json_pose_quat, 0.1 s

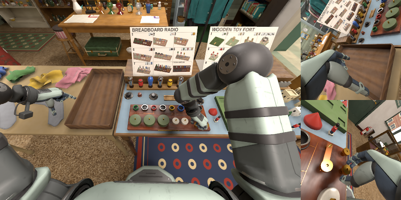R 392 -248 814, 0 0 -100, -53 -85 0, 32, tips 12 17 104, 20 62 105, 5 61 105, -8 35 50. L 402 387 975, 0 0 -100, -86 50 0, 61, tips 12 11 103, 13 -89 104, 5 -36 62, -9 -34 55. Base. Camera 126 3 1397, 59 1 -80, 2 -100 0
{"right": {"position": [0.392, -0.248, 0.814], "rotation": [0.000, -0.962, 0.273, 0.000], "gripper": 0.032, "thumb": [0.012, 0.017, 0.104], "index": [0.020, 0.062, 0.105], "middle": [0.005, 0.061, 0.105], "ring": [-0.008, 0.035, 0.050]}, "left": {"position": [0.402, 0.387, 0.975], "rotation": [0.000, -0.498, 0.867, -0.002], "gripper": 0.061, "thumb": [0.012, 0.011, 0.103], "index": [0.013, -0.089, 0.104], "middle": [0.005, -0.036, 0.062], "ring": [-0.009, -0.034, 0.055]}, "base": [0.000, 0.000, 0.000]}

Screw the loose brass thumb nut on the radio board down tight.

{"right": {"position": [0.392, -0.249, 0.813], "rotation": [0.000, -0.999, 0.045, 0.000], "gripper": 0.034, "thumb": [0.012, 0.015, 0.104], "middle": [0.006, 0.062, 0.105], "ring": [-0.008, 0.034, 0.055]}, "left": {"rotation": [0.001, -0.498, 0.867, -0.002], "index": [0.013, -0.090, 0.104]}}
